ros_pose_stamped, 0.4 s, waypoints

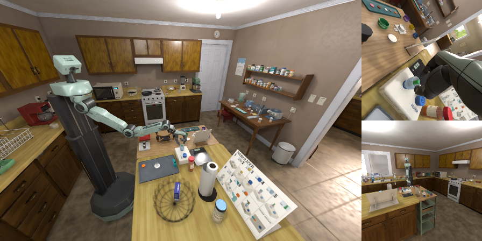R 842 250 1057, 24 -16 -96, 67 74 4, 17, tips 20 30 148, 20 82 150, 8 50 86, -14 48 78. Base. Camera 1127 -621 1822, -28 83 -49, 94 33 1
pose: {position: {x: 0.8421, y: 0.2497, z: 1.0570}, orientation: {x: 0.356, y: 0.923, z: -0.033, w: 0.145}}
gripper: {position: 0.0172}
thumb: {thumb_x: 0.0196, thumb_y: 0.0297, thumb_z: 0.1482}
index: {index_x: 0.0202, index_y: 0.0817, index_z: 0.1498}
middle: {middle_x: 0.0083, middle_y: 0.0504, middle_z: 0.0856}
ring: {ring_x: -0.0135, ring_y: 0.0479, ring_z: 0.0781}
base: {forward: 0.0000, left: 0.0000, turn_left: 0.000}

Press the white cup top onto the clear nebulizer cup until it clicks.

pose: {position: {x: 0.8053, y: 0.1987, z: 1.0728}, orientation: {x: 0.373, y: 0.916, z: -0.036, w: 0.146}}
gripper: {position: 0.0213}
thumb: {thumb_x: 0.0196, thumb_y: 0.0279, thumb_z: 0.1484}
index: {index_x: 0.0193, index_y: 0.0847, index_z: 0.1498}
middle: {middle_x: 0.0083, middle_y: 0.0514, middle_z: 0.0883}
ring: {ring_x: -0.0135, ring_y: 0.0486, ring_z: 0.0794}
